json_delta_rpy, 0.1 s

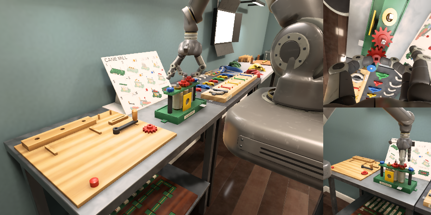R 551 -310 173, 0 0 -100, 94 33 0, 16, tips 0 -22 158, 30 96 176, 0 17 160, -30 97 176. Base. Camera 25 496 384, 61 -70 -37, -75 -66 0

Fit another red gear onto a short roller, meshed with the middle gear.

{"arm": {"position": {"x": 0.1, "y": 0.0, "z": -5.0}, "grip": 0.01}}
